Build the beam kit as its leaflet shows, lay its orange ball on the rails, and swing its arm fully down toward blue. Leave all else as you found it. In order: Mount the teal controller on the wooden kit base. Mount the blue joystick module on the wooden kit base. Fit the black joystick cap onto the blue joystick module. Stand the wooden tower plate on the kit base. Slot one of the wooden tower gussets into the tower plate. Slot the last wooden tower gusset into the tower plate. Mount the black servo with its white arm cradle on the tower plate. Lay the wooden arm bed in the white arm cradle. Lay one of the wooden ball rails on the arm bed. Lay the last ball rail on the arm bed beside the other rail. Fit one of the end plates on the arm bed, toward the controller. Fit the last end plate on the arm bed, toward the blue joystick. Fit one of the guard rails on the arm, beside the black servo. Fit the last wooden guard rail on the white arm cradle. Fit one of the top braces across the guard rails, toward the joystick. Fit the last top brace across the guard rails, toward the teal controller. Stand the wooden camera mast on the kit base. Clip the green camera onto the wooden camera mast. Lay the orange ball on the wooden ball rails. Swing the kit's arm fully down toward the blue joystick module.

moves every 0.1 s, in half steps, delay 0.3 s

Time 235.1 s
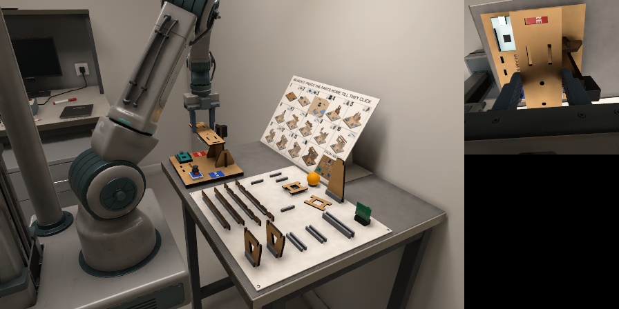C525 R472594497500600501591500541053e478497417

R500512500
R500508500497500497500
R500504500493500496500
R500504500487500493500
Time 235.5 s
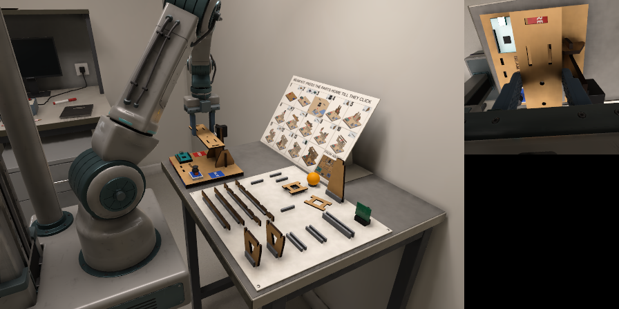C525 R472596496499600501591500541053e479497418

R500504500483500492500
R500504498481500491500
R500504498481500491500
R500504500485500494500
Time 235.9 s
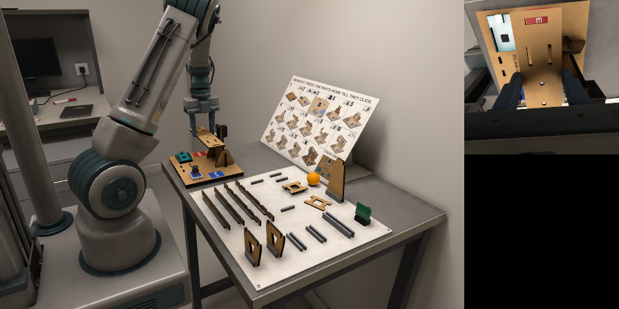C525 R472597496503600494591500541053e477499422

R500504500489500495500
R500506498
R500508498
R500512498
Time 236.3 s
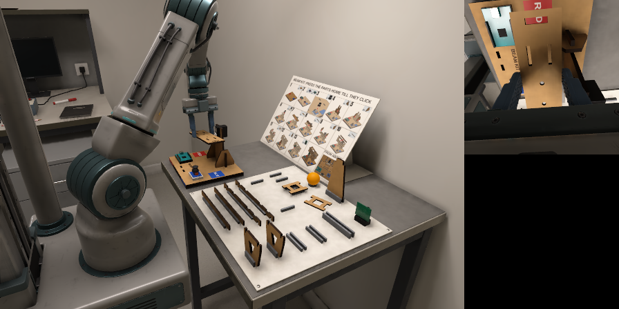C525 R472598496508598483591500541053e476502427

R501516496
R501518496
R501522496
hold
hold
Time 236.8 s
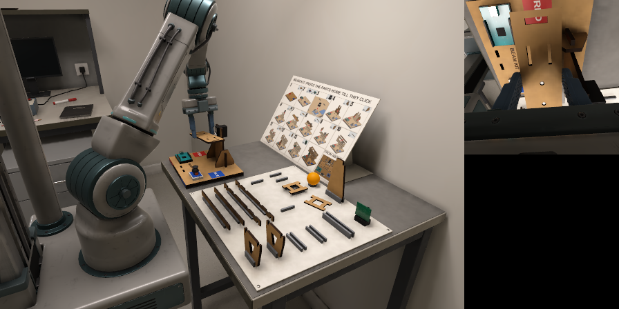C525 R472598496508598483591500541053e476503428

R500514498
R500508498
R500504500
R500498500
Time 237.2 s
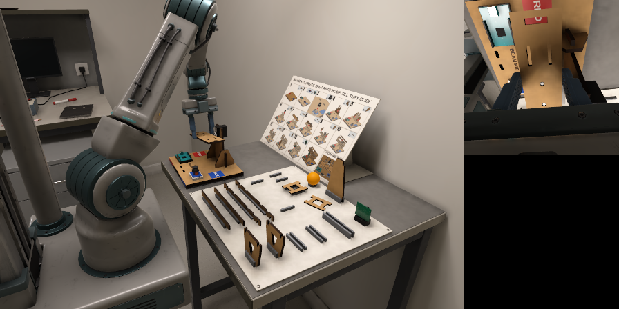C525 R472599496508598483591499541053e476503428

hold
hold
R500498500498500500510
R500498500498500500506
hold
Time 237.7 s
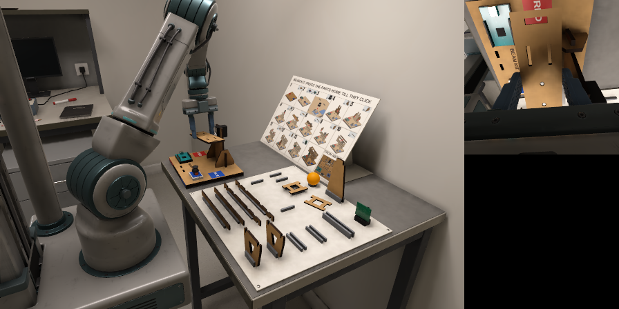C525 R472599496508598483591500541053e476503428

hold
R500498500
R500488502
R497474505
R496456507
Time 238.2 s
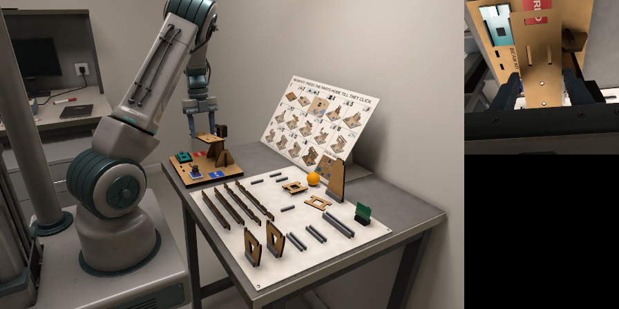C525 R472598496508598482591500541059e476503428

R496444509
R499440506
R500442498e496488483
R504448493
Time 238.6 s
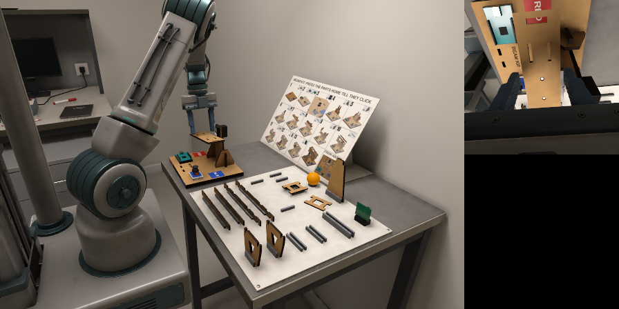C525 R472592497508598482591500541059e474501427

R504460491
R504484493
R501504494
R501510496
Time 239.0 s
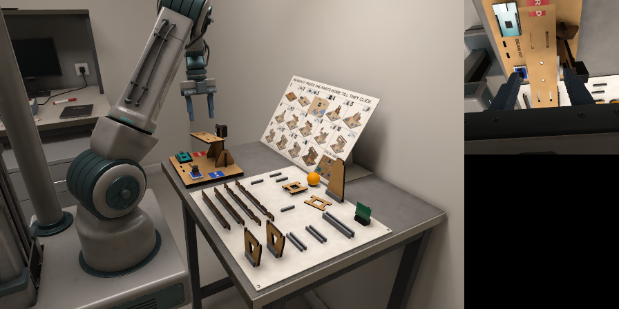C525 R472582497508598482591500541059e474499424

hold
hold
hold
B496500500
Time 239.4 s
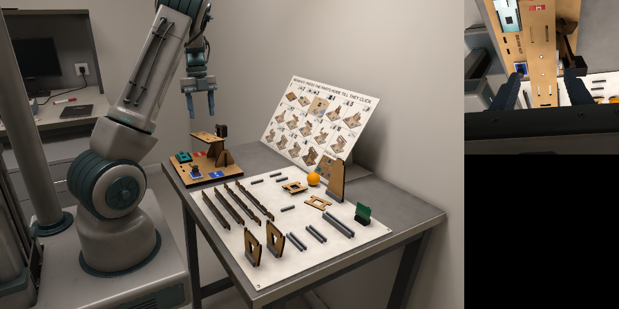C525 R472581496508598482591500541059e473498423

B484500500
B469500500
B461500500
R496498499 B465500500
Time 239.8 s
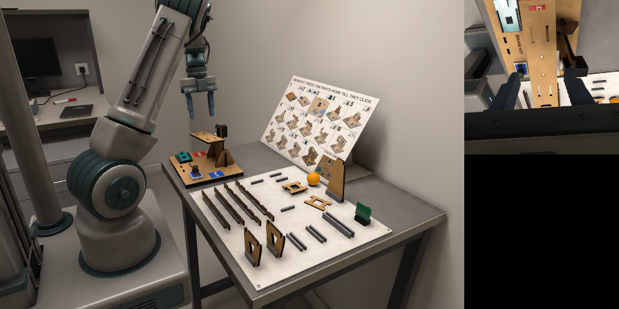C525 R471581496508598482591500541059e471498422

B480500500
hold
hold
hold
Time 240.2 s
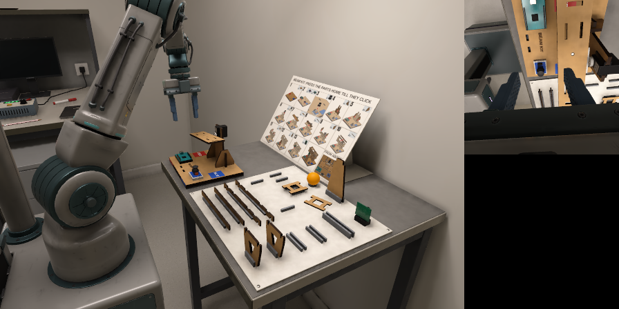C525 R458581490508598482591500541059e460498417

hold
hold
hold
R501484496500500500460
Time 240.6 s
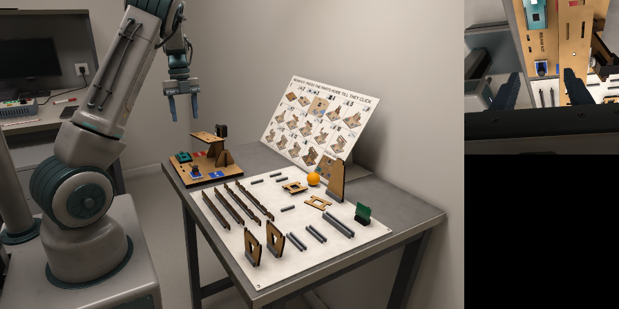C525 R459581490508598482591500541059e460498417

R505472489502500500460
R518478467504500501460
R533498440503498503490
R547518417505498503500
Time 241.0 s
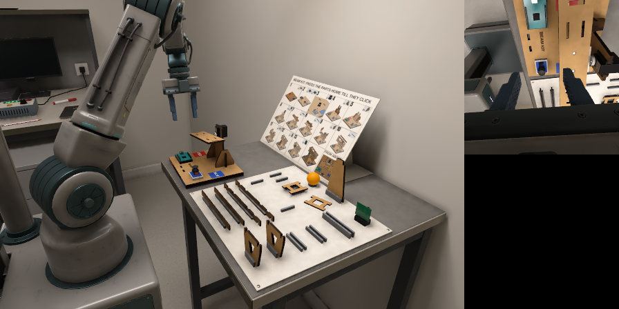C525 R459578489508598482591500541026e459497415

R554530404505498503500
R557534398505500503500
R555536400505500503500
R555536400507498504500
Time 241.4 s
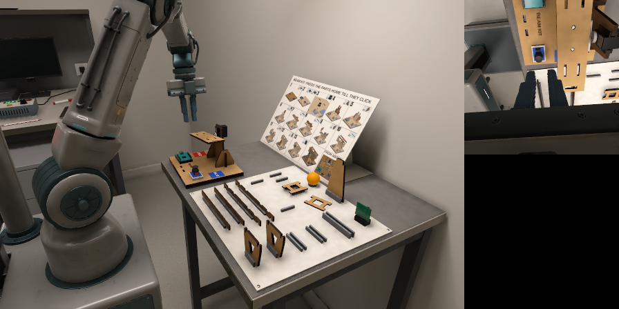C525 R467581475507599486591500542016e459490401

R555536398505498503500
R557534398505498503500
R557534400505498503500
R555534400505498503500
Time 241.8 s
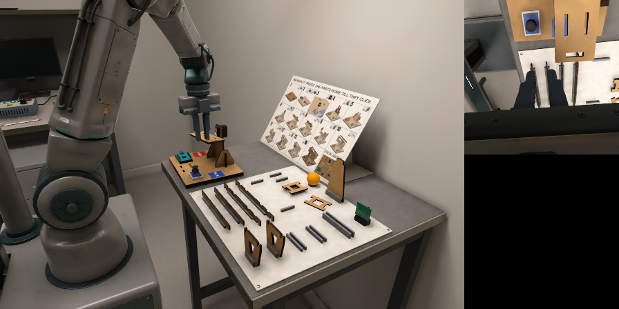C525 R478588454504599490590500543016e455484388

R555536400505500503500
R551540405506500501500
R547546415506498501500
R537554433506498501500e537510474
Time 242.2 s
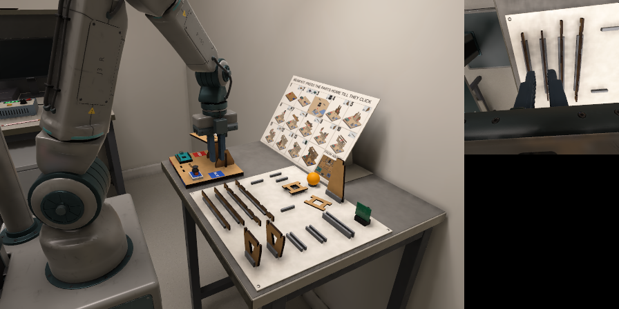C525 R490595434502600495590501544016e452482379

R526560451503500503500
R515560471503500503500
R508554485
R503544495502498500500
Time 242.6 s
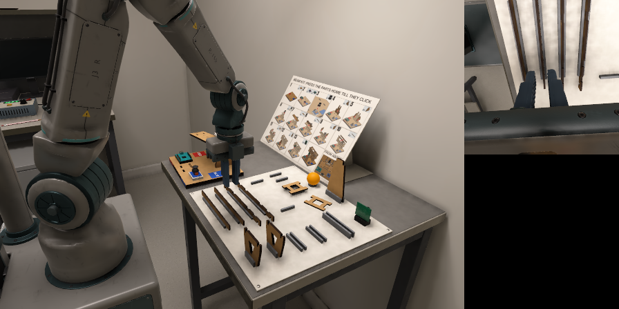C525 R498606420500600498590500545016e458484374

R500532498
R500518500
hold
hold
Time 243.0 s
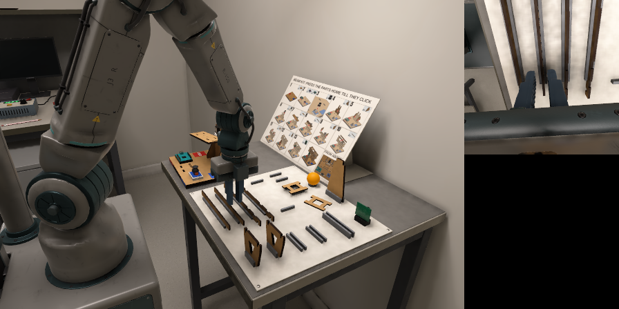C525 R499615418499600500589501545016e467487374

hold
R496502509
R489506522
R483512535500502498500
R481516539
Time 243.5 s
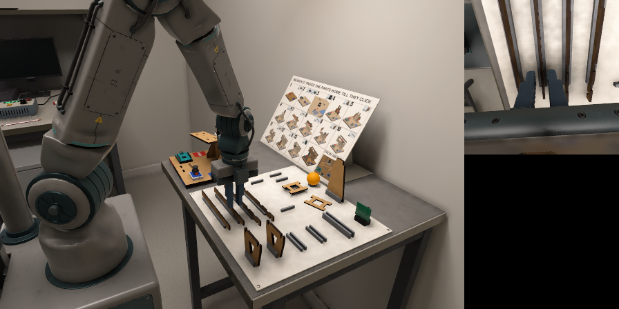C525 R499616418500600500589500545016e467488375

R484520531
R489524520
R496522509
R497518505
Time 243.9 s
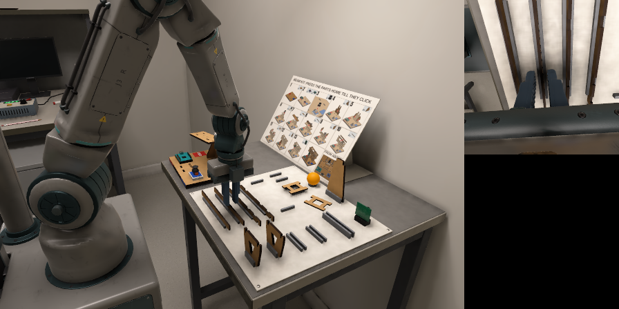C525 R495619425500600500590500545016e469489380

hold
hold
hold
R500500500502500500484
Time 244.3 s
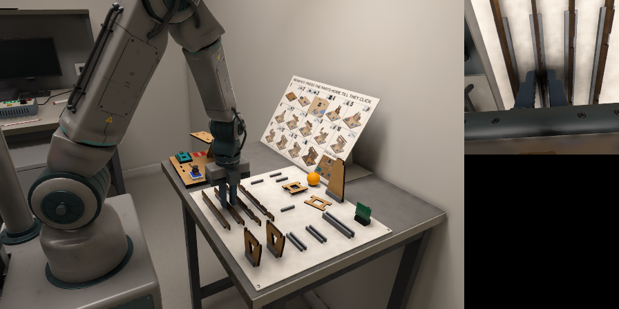C525 R494623427500600500590500544016e472491383

hold
hold
hold
hold
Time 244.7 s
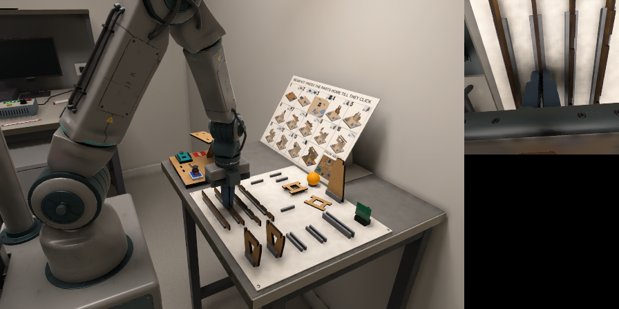C525 R494623427500600501590499544003e472491383

hold
R500498500
R500484500
R500464500498500500500
R500438498496500499500
R500418500496500499500
R502398499494502499500
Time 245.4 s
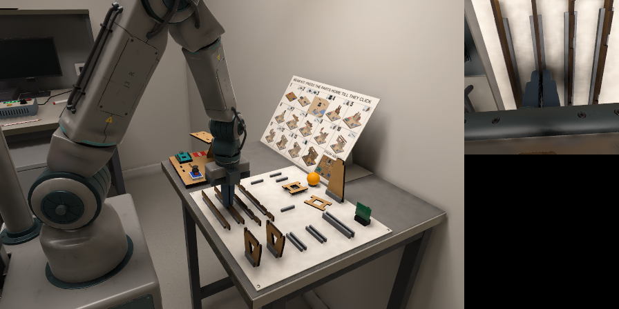C525 R494620427500600501590499544003e469490381

R500388500494502499500
R497382512495502497500
R494388525495500497500
R487406554492500498500
